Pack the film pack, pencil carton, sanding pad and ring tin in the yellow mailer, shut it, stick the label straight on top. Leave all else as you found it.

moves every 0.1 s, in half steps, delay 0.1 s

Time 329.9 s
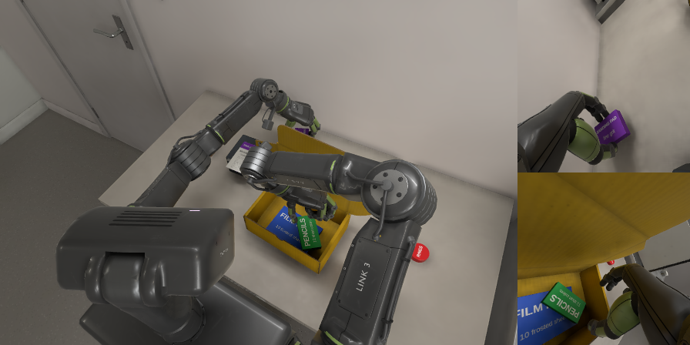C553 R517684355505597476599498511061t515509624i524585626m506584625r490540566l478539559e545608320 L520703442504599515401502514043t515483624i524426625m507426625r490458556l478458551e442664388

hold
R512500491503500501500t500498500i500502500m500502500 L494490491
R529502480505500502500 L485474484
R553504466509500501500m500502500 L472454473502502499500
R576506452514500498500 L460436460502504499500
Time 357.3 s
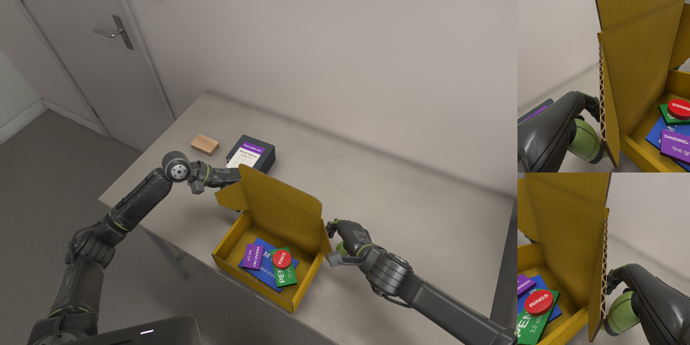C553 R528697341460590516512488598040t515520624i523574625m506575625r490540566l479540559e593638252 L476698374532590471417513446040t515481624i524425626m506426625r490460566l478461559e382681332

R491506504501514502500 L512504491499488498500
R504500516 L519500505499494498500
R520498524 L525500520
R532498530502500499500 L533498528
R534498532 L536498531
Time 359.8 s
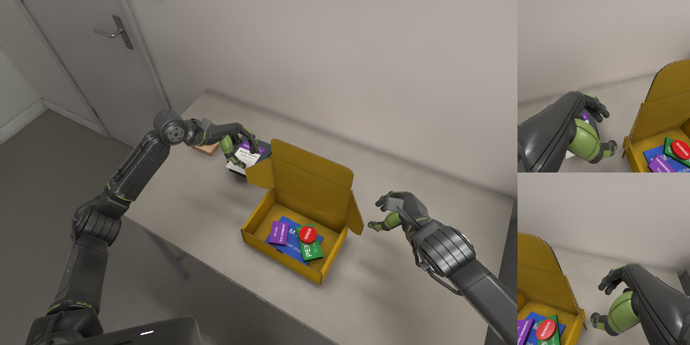C553 R554667345453583531556501583040t515520624i523574625m506575625r490540566l479540559e594628239 L480667393548583471450499414040t515481624i524425626m506426625r490460566l478461559e392663342

L499498498500500500500
hold
hold
R499498496
hold
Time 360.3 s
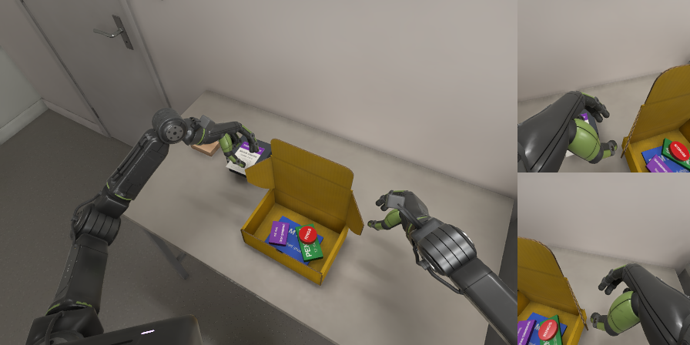C553 R554667346453583530556501583040t515520624i523574625m506575625r490540566l479540559e594628239 L480667393548583471450499413040t515481624i524425626m506426625r490460566l478461559e392663342

hold
L497500497
hold
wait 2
L497498499
Re502516506
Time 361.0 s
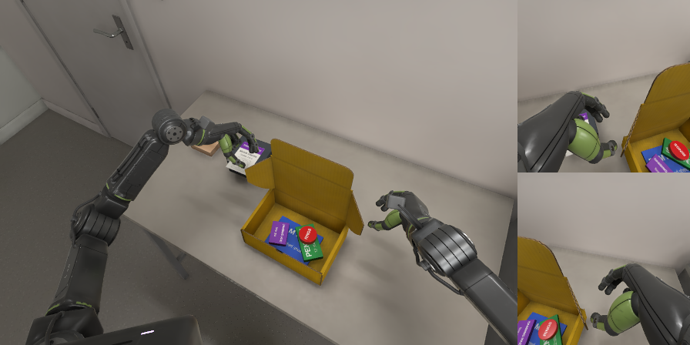C553 R554667345453583530556501583040t515520624i523574625m506575625r490540566l479540559e594628239 L480668392548583471450499414040t515481624i524425626m506426625r490460566l478461559e392664342

Re505530507
Re504528505
Re502524506
Re502524506
Re502524506
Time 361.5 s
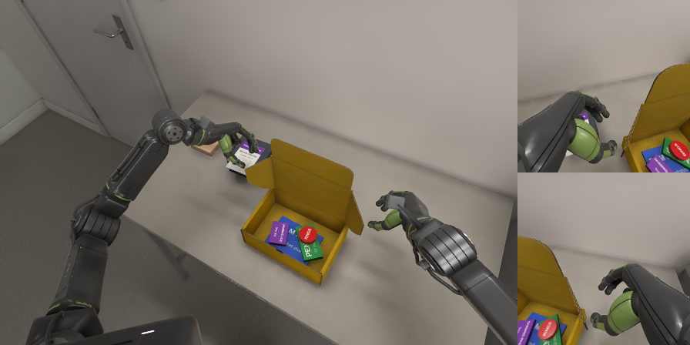C553 R554667346453583530556501583040t515520624i523574625m506575625r490540566l479540559e595635240 L480668393548583471450499414040t515481624i524425626m506426625r490460566l478461559e392664342

Re501526508
R497498499e502530510
Re501524508
Re501522508
Re499528509 Le503500501
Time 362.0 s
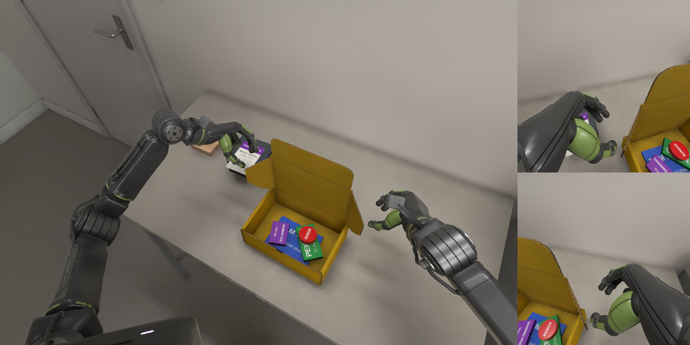C553 R554667346453583530556502583040t515520624i523574625m506575625r490540566l479540559e595642241 L480668393548583471450499414040t515481624i524425626m506426625r490460566l478461559e392664342

hold
hold
hold
hold
R487496512500494500500 L513496495500508500500
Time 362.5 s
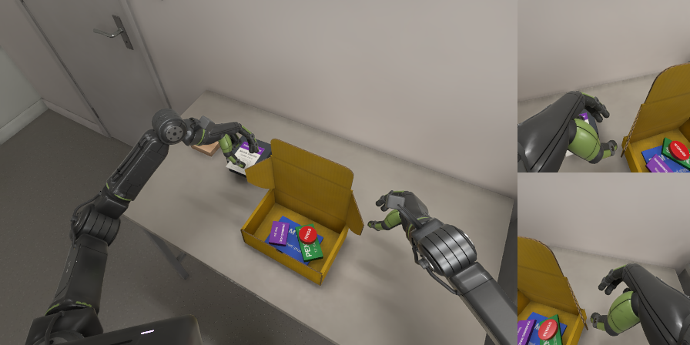C553 R554667346453583530556502583040t515520624i523574625m506575625r490540566l479540559e595644242 L480668393548583471450499414040t515481624i524425626m506426625r490460566l478461559e392663342

R477494522498486501500 L530496490498514501500
R470494527498482501500 L539496484498516501500
R466496522500484500500 L535498480498516501500
R460496514502486499500 L527498472500514500500
R458496504504488499500 L521498466504512499500
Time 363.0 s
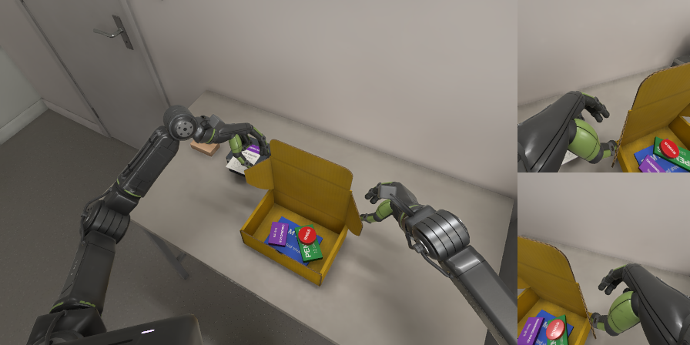C553 R547666351449583524546503589040t515520624i523574625m506575625r490540566l479540559e594645251 L488667389543583464439497421040t515481624i524425626m506426625r490460566l478461559e400662344

R458498502506490498500 L517498463507510495500
R460500501509492494500 L516500465509508494500
R462502498513494490500 L513502467512506491500
R464504491517494489500 L506504467517506489500e474522489
R471508481519496488500 L493506466521506487500
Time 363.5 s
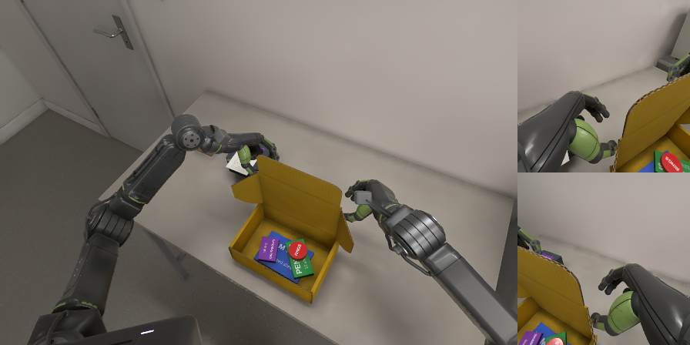C553 R537667352452584527538493592040t515520624i523574625m506575625r490540566l479540559e593647253 L493668380545583468433507426040t515481624i524425626m506426625r490460566l478461559e397667342

R476508473522496485500 L485508467523504487500
R480510471524496484500 L481510469524502484500
R481512473524496484500 L482512471524504484500
R485512478520498485500 L487510477521504487500
R487506484515498490500 L490506485516502491500
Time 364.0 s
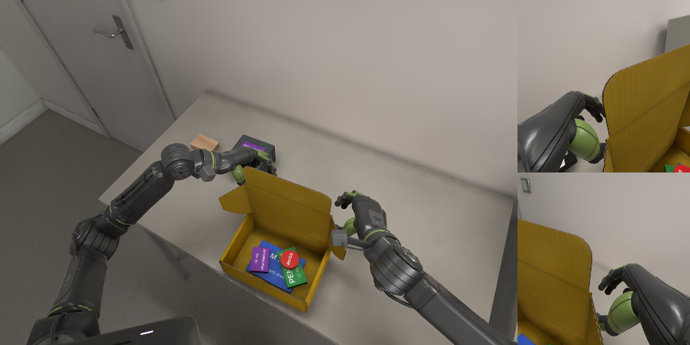C553 R532670346462582542532469589040t515520624i523574625m506575625r490540566l479540559e594650246 L490671373555582484433531432040t515481624i524425626m506426625r490460566l478461559e386676336

R493502492 L494504491
hold
L499498498
R499498498
hold
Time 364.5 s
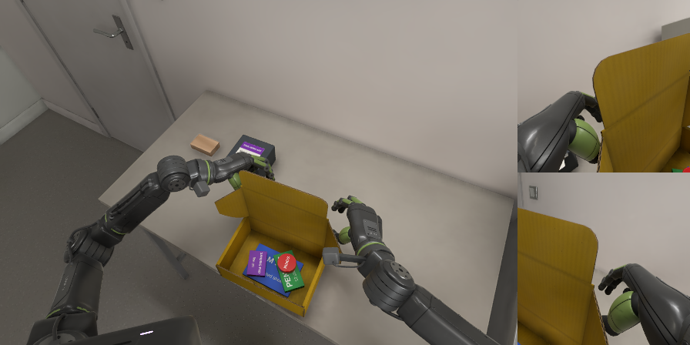C553 R531670345465581546531464588040t515520624i523574625m506575625r490540566l479540559e594650246 L489672372557582488434536434040t515481624i524425626m506426625r490460566l478461559e384677334

hold
hold
R501498497
hold
R499498496
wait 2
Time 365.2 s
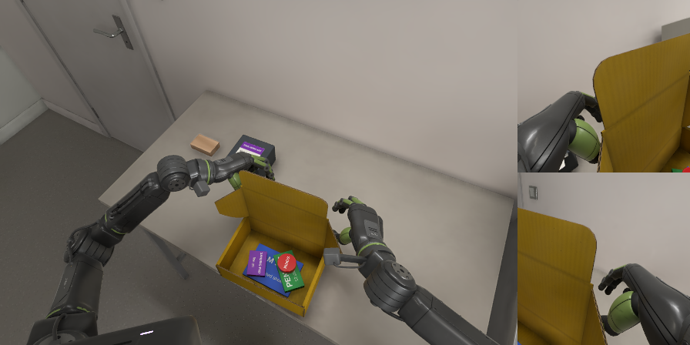C553 R532670344465581546531464588040t515520624i523574625m506575625r490540566l479540559e594650245 L489672372557582488434536434040t515481624i524425626m506426625r490460566l478461559e384677334

R509484505 L496486510
R517472510501502502500t500505500i500495500m500495500 L491472521499498498500t500494500i500507500m500505500
R520470511494508507500t500501500i500499500m500499500 L476462525494492500500t500499500i500502500m500501500
R517474506487514512500t501507499i500498500m500497500r500501499l500500499 L458462519486484503500t500493499i499504499m500503499r500500498l501500499
R514478503484518513500t500504500i500496500m500496500r500501500l500499500 L445464507482478503500t500496500i500506499m500504500r500500499l501500500
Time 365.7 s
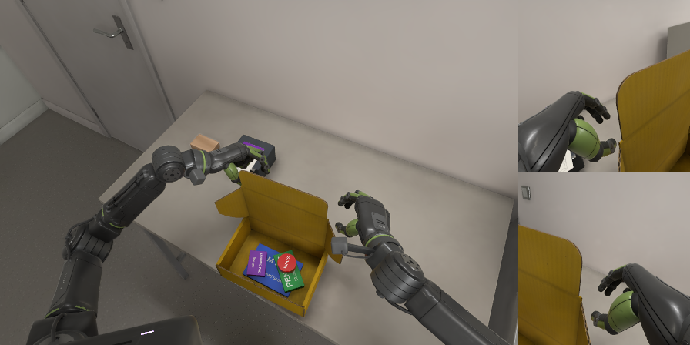C553 R536665347463582544537469588034t515523624i523572625m506572625r490540566l479540559e594648246 L485665377557581487438532429033t515477624i524429625m506428625r490460566l478461559e383673336

R512482497481520516500 L443472493478476504500i500505500
R509484494480522519500t500502500i500496500m500496500l500500501 L447476480476476505500t500498501i500504501m500504501r500500501l500500501
R507484491481524516500t500503500i500496500m500496500 L454480471477476507500t500497500i500503500m500504500
R507484484481524516500i500496500m500496500 L457482468477476507500t500496500m500504500
R503484480481522518500t500503500r500499500 L459482469477474507500t500494499i499504499m500503499r500500499
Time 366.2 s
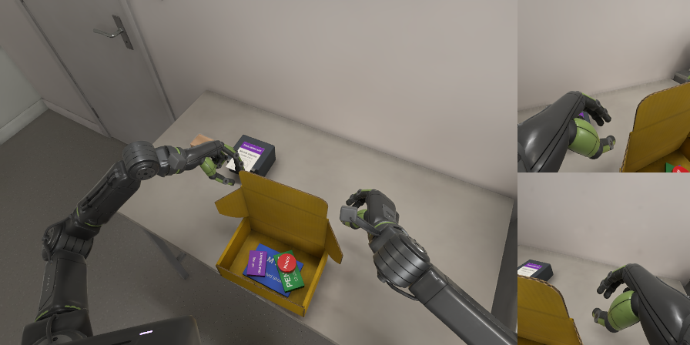C553 R538661345458583537558493581022t515528624i523565625m506565625r490541566l478539560e594645251 L471659372556581483455513412021t515472624i524436625m506435625r490460566l479461559e374667334

R500486474481522518500t500504499m500498499r500499499l500500499 L465486471477474507500t500498500i500501500m500502500r499500500
R498486468481522516500t500501500m500499500r500499500l501500500 L469488471477476507500t500495499i500502500m500502500r500500499l500500499
R493486462481522516500t500504499i500498499m500498499r500500499l501500499 L474492474476476505500t500502500i500499500m500499500r500500501l501500500
R489486457481524518500t501509498i499495499m500495499r500500497l500500498 L479494474476474505500t500502500m500499500
R486486450483524517500t500501500i500499500m501500500r500501500l500500501 L482496477476474505500l500500501
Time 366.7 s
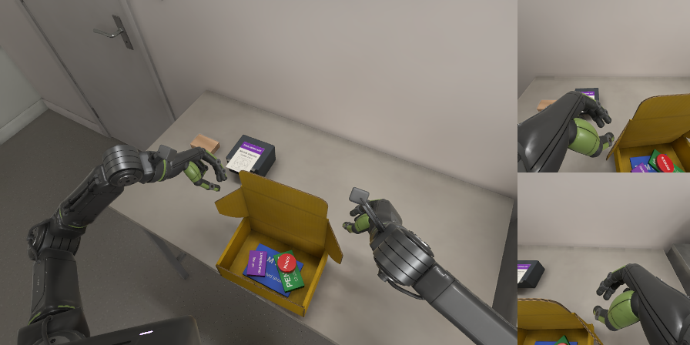C553 R537658336452581533573517566012t516534623i523561624m506561624r490540565l479539558e593642252 L464657364556580479478490403017t515469624i523438625m506436625r490460566l479461559e371662334

R481488443484524519500t500504499i500498500m500498500r500501499l500500499 L485496478478474504500
R480488439484524519500t499494502i501503501m500503501r500500502l500500501 L487498479478474504500
R478492440485522517500m500502501 L489498478478474504500r500500499
R482504462490514513500 L489498478478474504500
R488516487494508507500 L490500480479476506500
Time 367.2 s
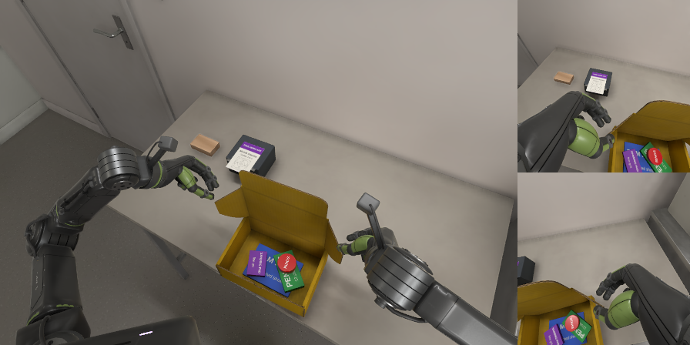C553 R532656322446577533580536547017t515531624i524563625m506563625r490540566l478539559e594639251 L460656359559578477503470405018t515470624i523437625m506436625r490460566l478461560e373659336

R493514499497504503500 L500510489484484504500
Re500498500 L507520497492492501500
L506516500
hold
L499498496500500500500
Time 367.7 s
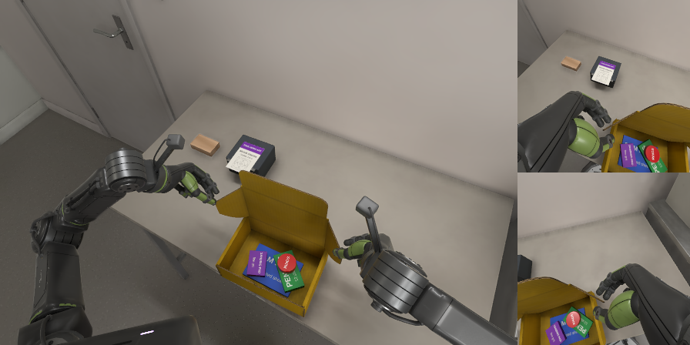C553 R531658322445577533581538545018t515530624i524563625m506563625r490540566l478539559e594639251 L461660358559577476511463408018t515470624i523437625m506436625r490460566l478461560e374659337

hold
L499498498
hold
R500500500 L502498499
hold
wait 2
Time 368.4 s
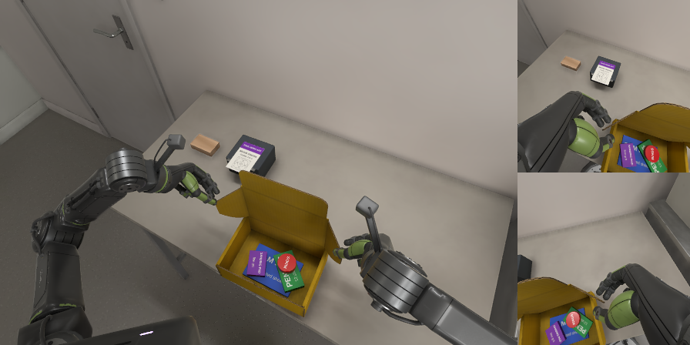C553 R532659322445577533581538545018t515530624i524563625m506563625r490540566l478539559e594640251 L461660358559577476511462408018t515470624i523437625m506436625r490460566l478461560e375659337

R496510506 L505510502
R492524512 L513522506
R491530516 L517528506
R494528517t500506500i500495500m500495500 L517526506t500496500i500503500m500504500
R495526515 L515526505
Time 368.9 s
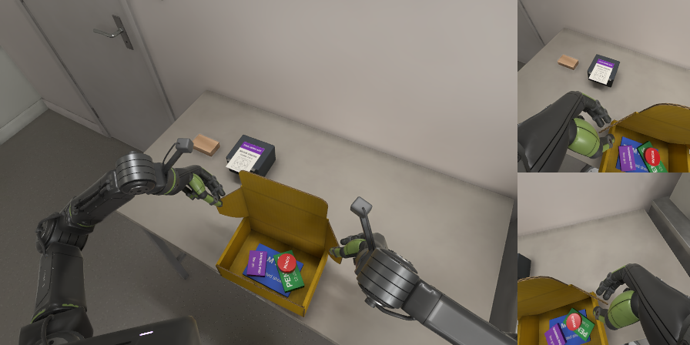C553 R530665326445577533581538545016t515532625i524562626m506562625r490540566l478539559e593642253 L465665359559577476511462408017t515469624i523438625m506437625r490460566l478461560e376662337

R494522513t500506500i500494500m500495500 L512522504i500504500m500504500
R496512506t500505500i500494500m500495500 L507512501t500497500i500504500m500504500
R498504501t500505500i500494500m500495500 Lt499497500i500504500m500504500
R497500499t500500499i500494500m499500500 L499500498i500504500m500504500
Rt500506498i499498499m500498499r500500499 Lt500497500i500504500m500505500
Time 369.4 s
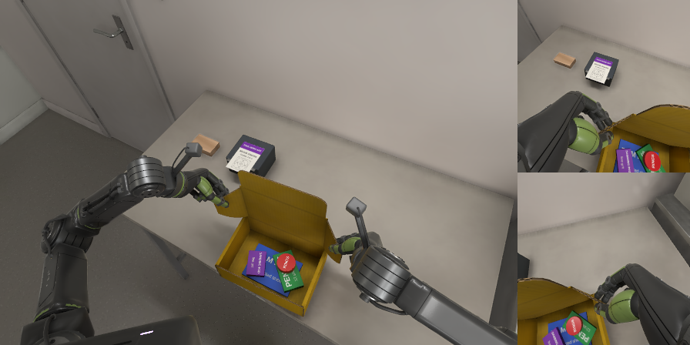C553 R530668328445577533581538545004t515537625i525554626m506556626r490540566l478539559e593644255 L467669360559577476511462408005t515464624i523444625m506444625r490460566l478461560e377664337

Rt501513495i498496497m500495497r500500497l501500498 Lt500497500i500504500m500502500
Rt502519493i498494496m500493496 Lt501498499i500501499
Ri498493496m499492496r500500497l501500497 Lt501491497i499503498m500503498r500500498l500500498
R497500499i498493497r500500497 L501500497500498500500t501485494i498506497m500506496r500500497l501500497
R501500502499504498500t502516494r500500497l501500498 L503500503503494501500t501485494m500507496r500500497
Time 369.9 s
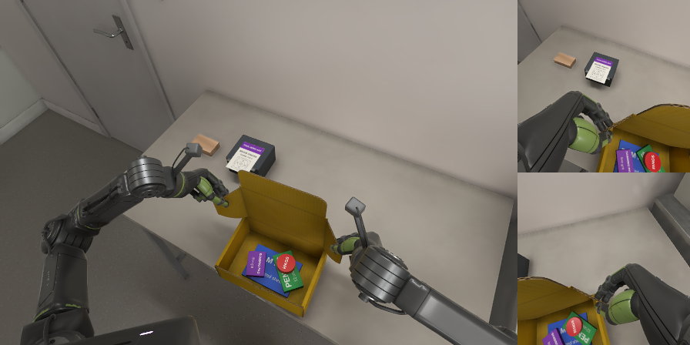C553 R530668328446577533581537545001t515539624i523554625m506556625r490540562l479539556e593644255 L467669360559577476512463408001t515462623i523446625m506445625r490460564l479461558e377664337

R505500507500510496500i499493498r500500497l500500498 L507498508503492503500t501486495i499507498r500500497l501499497
R508500514501516493500 L514498518506488504500r500500497e520488511
R512502523501520491500r500501497l500500498 L521500526508486503500m499508497r500500497l500500498
R516502530503522490500 L527500535510486503500r500500497l500500498
R520500535505522491500l500501498 L531500539509486501500
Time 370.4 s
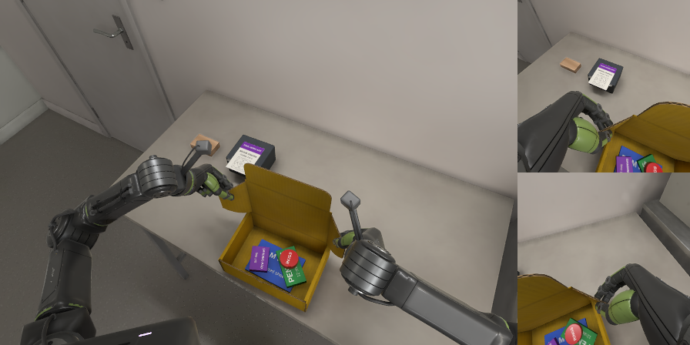C553 R533668333457580542589531534000t515540624i524553625m506555625r491540558l479539553e591643262 L471669367559580488523469408000t515461623i524447625m506446625r490460560l479460554e383662340

R522500539505520491500r499501498 L532498543511488500500r500499497l500499498
R520500539505518491500 L534498542510490498500
R518500540508516493500 L534498542509494496500
R516500541509512494500r500502499l500501499e489498522 L535498540509498496500r500499499l500499498
R514500540509510494500e491500521 L536498535509498496500
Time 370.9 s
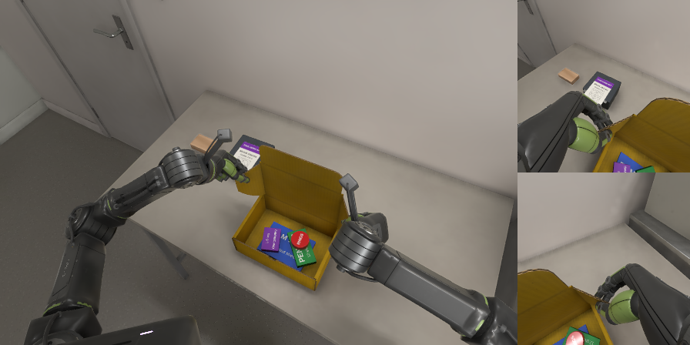C553 R539668344469580552595523521000t515540623i524553625m506555624r490542556l478541552e588643269 L481669379560580499529477407000t515461623i524447625m506446625r490459557l478459552e393662343

R508500536507508495500e491500521 L535498529509498494500
R500500532507508495500 L534498521507498495500r499498499
R494500528505506496500 L530498511506500498500
R487500522506506498500i498491496m500494497 L529498501506500498500
R483500517t500515494 L526498496503500497500
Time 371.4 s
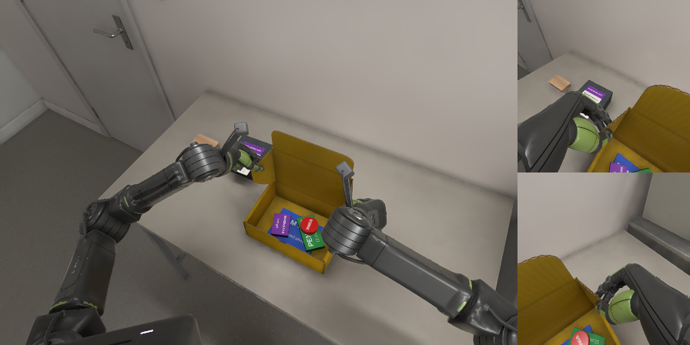C553 R540668353476578558597518515000t517540624i524556626m506554624r490543556l478541551e585643276 L489669386562579505531482407000t516461623i524445626m506447625r490457556l478458551e400662344

R480498515502502499500 L525498488501500497500
R475498512t498515495m499495498 L523498482t499487495i498509496m500505497
R473500513 L522498480
R475500512t496515494i498487496 L524500480t496487495
R477502512 L525500481499506498500t498486495
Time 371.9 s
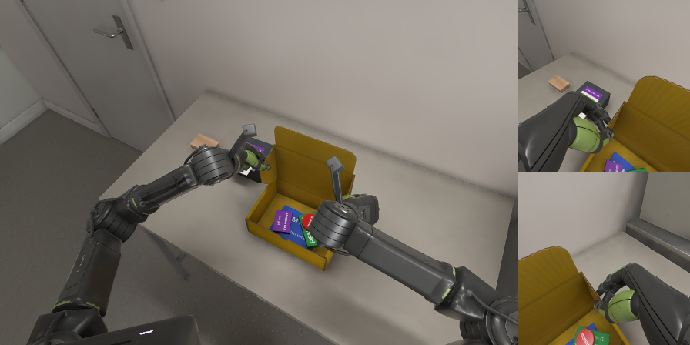C553 R538668356480578559598517511003t519540624i524561627m506554625r490543556l478541551e582642281 L492669385561578508534483408004t519461623i523440626m507446625r490457556l478458551e403662345

R478502509t498516494m500494497 L523500482
hold
hold
hold
R482504509t498508497i499492498m500497498 L517502483497506497500t497489496i499513496m499506497r500500501l500500501
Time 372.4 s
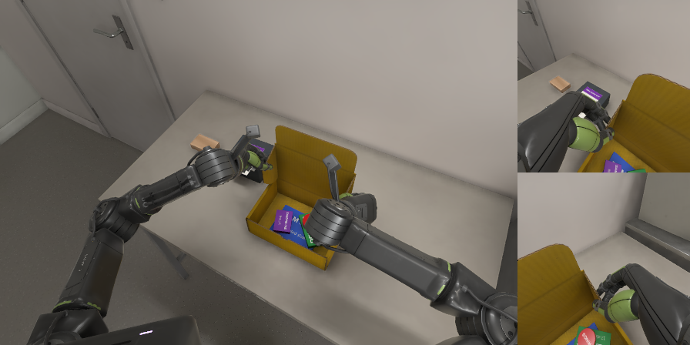C553 R537668356481578559598516510003t521540624i524562627m506554625r490543556l478541551e581642282 L492669385561579510536484408003t520460623i523439626m507445625r490457556l478458551e404662345

R483504511t499500500i500499500m500499500 L517502483497502497500t496497498i500507497m499501498r500500503l500500503
R484504509499492503500t499498500i500502500m500502500 Lt495505500i500501499m500495500r500501505l500501505
R486504503499494503500t498500500i500499500m500501500 L512502487497504499500t495509501i500498499m500491501r500502505l501502504
R491502499499494503500t498498499i500499499m500503500 Lt495510501i500498500l501501503
R495500498496494501500t498500499i500496499m500501500 L501496493498504501500t496510500i500497499m500493500r500500502
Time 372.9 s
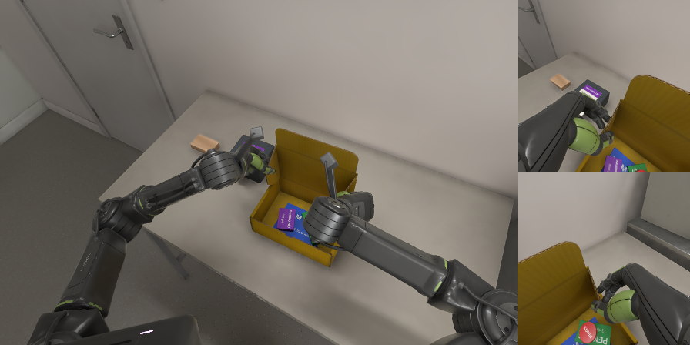C553 R536668357480579558598517511009t522537625i524567628m506556625r490543556l478541551e580642283 L494669383561579511538483409018t516469624i524434626m506438625r490459562l478460556e406662345

R495498498t496489500i500504498m500510501r500499502l500499502 L501496491497504503500t499506500i500498499r500500502l500500502e499490503
R490496497496496500500t494490500i500500498m500507500r500497503l501497503e497488503 L501496491497504503500t500504500i500497499m500495500r500500502
R490496497496494500500t495487500i500505497m500510500r500498506l501498505e500484500 L499496492499506503500t501503500i500498499m500496500r500500502l500500502
R492496497500490500500t497494500i499501498r500499504 L499496492500510500500t501505500i500496499m500494500r500500502
R496496495503486501500t499494500i499504498m500508500 L497496493500514500500l501500501
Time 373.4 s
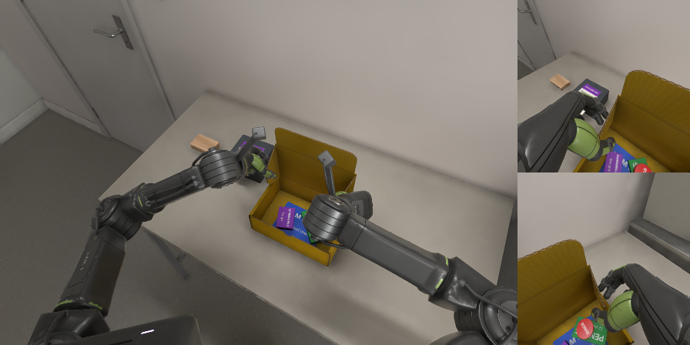C553 R535668357478580555597517515032t516524624i524574625m506568625r490540561l479539556e580640282 L494669382559580507534483407033t515477624i524426625m506430625r490459565l478460559e406660345

R495498493503482501500t499494500i500504499m500508500r500500502l500500502 L497498493499518498500t500506500i500496500m500494500r500501501l501501501
R497498493503476501500i500504499r500500502 L496498495500524496500t500504500
R500498494503472503500i500502500r500500502l500500502 L494498496500530496500
R504498494503468503500i500499501r500500502l501500502 L493498499499532496500
R507500495503464503500t500499500i501497501r500500502 L493500503499534496500i500503500
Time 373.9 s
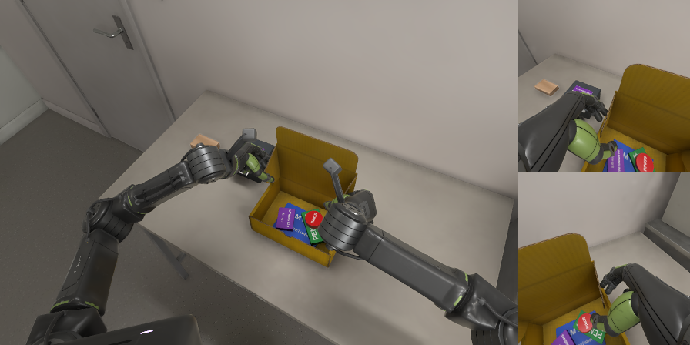C553 R534668355464578551591517537045t515518624i523581624m506576625r490540564l479539559e586642274 L493669381561579493511482402045t515482624i523420625m506424625r490460566l479461560e399662344

R507500497503464503500i501496501r500500502 L493500505500536496500i500504500
R507500497503464501500t500501500i501495501m500498500 L492500507501536497500t500499500i500500501
R510498498503464501500t500502500 L493500509501536497500t500494500i500502500m500502500
R511498500502464499500t500504500i500495500m500496500 L494500511501536497500t501489499i500504500m500504500r500500497l500500497
R512498504502470499500t500504500i500495500 L496500510502532499500t501485497i500508499m500507498l501500497
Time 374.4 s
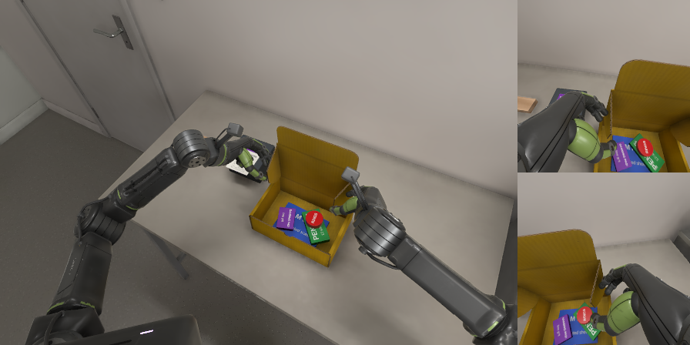C553 R537668354449577537574517565040t515520624i524577625m506573625r490540566l479539559e591644262 L491669383558577473478483404038t515477624i523421625m506426625r490460565l479461559e395663343

R510498504500474500500t500504500i500495500m500496500 L499498509503526501500t501489498i500508500m500506499r500500497
R506498504500484500500t500503500i500495500m500496500 L501498508501516502500t500490498i500508499m500506499r500500497l501499497
R503500503500492500500t500503500i501495500m500496500 L500498506500508500500t500496500
R501500504t500504500i501495500m500496500 L501498504t500494499i500506499m500505499r500500497l500500498
R501500504i501495500m500496500 L501498504t500498500i501504500m500503500r500499497l500500498
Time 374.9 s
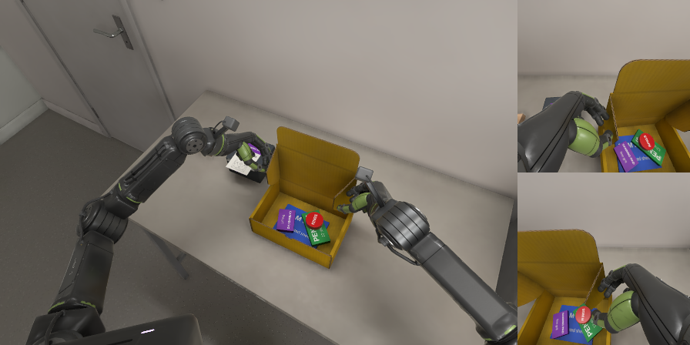C553 R539668356444577530565517574028t515525624i523570625m506567625r490540566l479539559e592644259 L491669385554577466466483408015t516463622i522431624m506435623r490460560l479460554e397662344

R500498504499504498500t500504500i500495500m500496500 L503498501501496502500t500495499i501505500m500504500l500500498
R499498503499508498500t500504500i500495500m500496500 L503498501501492502500t500498500r500499497l500499498
R499498503499510498500t500504500i500495500m500496500 L502498499501488502500t500495499i500504500m500504500l500499498
R496500501499514498500t499504500i500495500m500496500 L502498499503486501500t500494498i500504499m500505499r500499498
R493500499499520496500t499504500 L500498496503480503500t500494498i500505499m500505499l500499499
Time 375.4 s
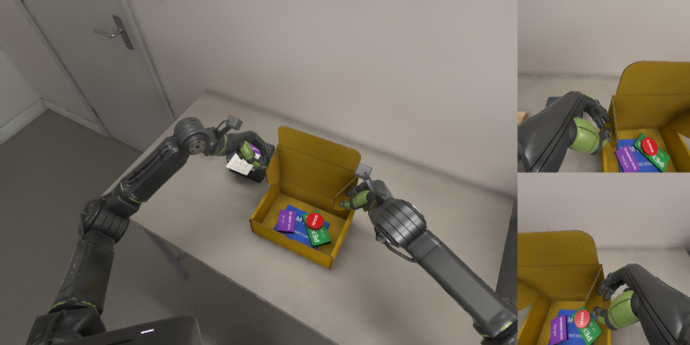C553 R540669357448578534570517569015t515531624i523562625m506561625r490540566l479539559e591644261 L492669386555578470473483405002t516456620i523437624m506441623r490458556l478459551e398662344

R492498497498524494500t500503499 L499498492501474504500t500495499i500504499r500498499e496492501
R490496496498528494500t501508498i500496499m500496499r500500498l500501498 L498496490501472504500i500503500m500502500
R492496497499528496500t501513496i499493498m500494498r500500497l500500497 L499496492503472503500t500497500i500503500m500503500
R495496498499518498500t501512496m500494497r500500497l501500497 L500496494503482503500t500497499
R497498499499508498500t499494502i501503501m500503501r500500502l500500502 Li500504499m499504499
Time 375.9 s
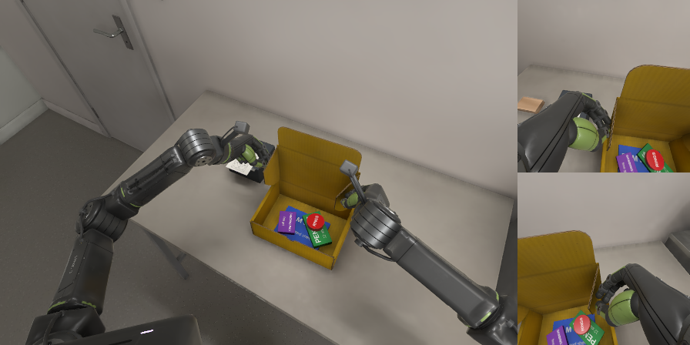C553 R539669357458580542584516553000t516544621i522555624m506554623r490540563l479539557e589643267 L492669386557580484495485401000t516452620i523441624m506444623r490457556l478458551e397661344

Rr500500502l500500502 L499498498500498500500t499514504i501501501m500496502r500503508l501502506
Ri502505502r500500502
Ri501503501r500500501l500500501 Lt499512504i501499502
L499498498t500508503i500499501l500500502
Ri500499499 Lt501506502r500500502l500500502
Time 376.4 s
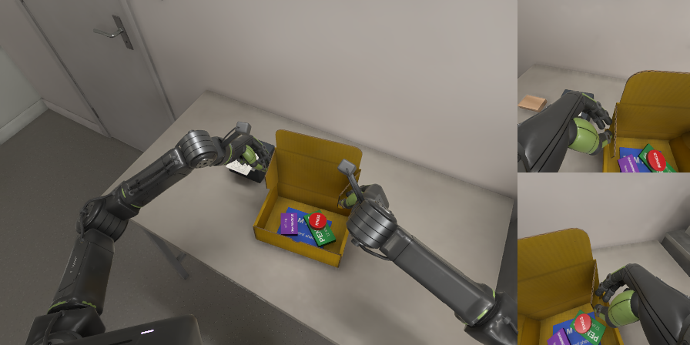C553 R539669357459581543584515552011t515534624i524562626m506559625r490540566l479539559e589643268 L492669386557580485495485401009t514465624i524441626m506441625r490460563l479460557e398660344

hold
Ri500498499 Lr500500502l500500502
Ri500498499 Lt502502500
Rt500505500i499494500m500496500
R501498497500500496500
R506498498501500493500t500505500i500494500m500496500 Lt503501500
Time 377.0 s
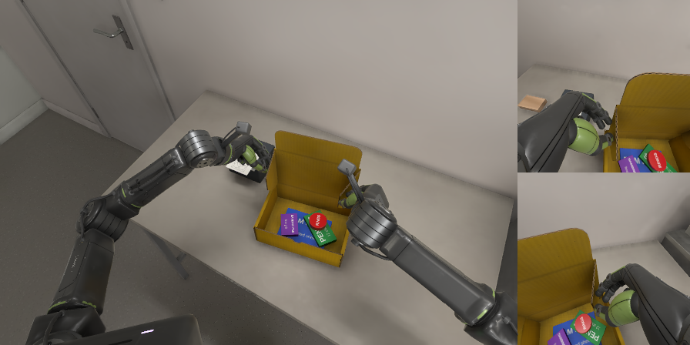C553 R539669357460581543584514552005t515538624i524558626m506556625r490540566l479539560e589643268 L492669386557581485495485401012t514467624i524441626m506441625r490460566l478460559e398660344

R506500498506502493500t500504500i500493499m500496500
R505500496509504494500t500504500i500494499m500496500 Lt503500501
R501500493509506494500t500503499i499497499m500499499
R500500494507510495500t501508497i499495498m500497498r500500498l500500498
R496498495506516498500t501512496i498494498m500495498r500500497l501500497 Lt501500500
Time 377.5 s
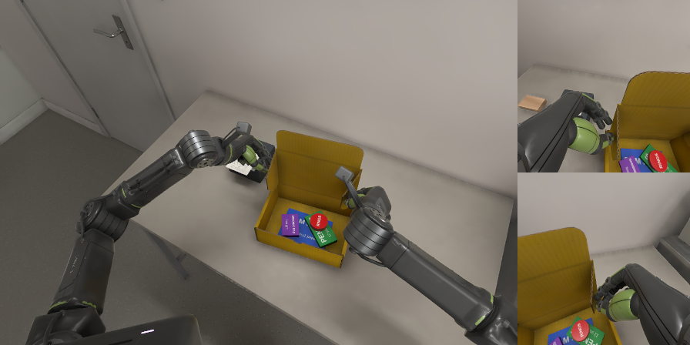C553 R541669356467580550588507548000t515543624i524552625m506552624r490540566l478539559e589643267 L492669386557581485495485401011t516467625i524441626m506441625r490460566l478460559e398660344

R492498497503522497500t501510496i499494498r500500497
R493498499503524497500t500502500i500498500m500499500r500500497l501501497 Lt501500500
R495498498501520497500t500501500i500499500m500500499l500500498e486492529
R499498498499516498500t500494500i500505500m500506500r500500501l500500501
R502498499500506500500t500486500i501512500m500511500l500500503
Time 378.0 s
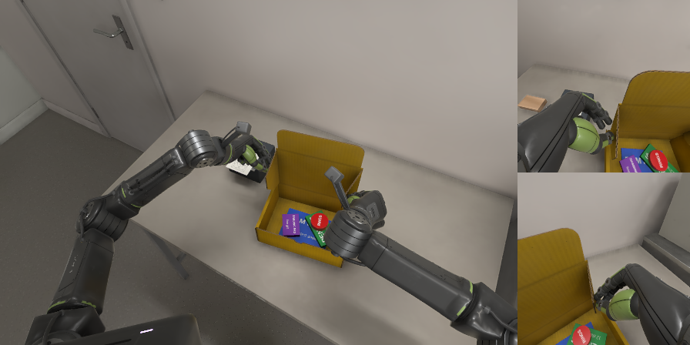C553 R541669356478580556595504531000t515543624i524553626m506553624r490540562l479539556e586642274 L492669386557580485495485401010t516465625i524441626m506441625r490460566l478460559e398660344

R504500500500492500500t500482501i500515500m500512500r500500502l500500504 Lt501501500
R507498501501482502500t500483501i500512500m500512501r500500502l500500502
R508498503501476502500t501487501r500500502l500500501 Lt500501500
R507498506501476502500t501490500 Lt500501500
R505498507501476502500t501494500r500500501
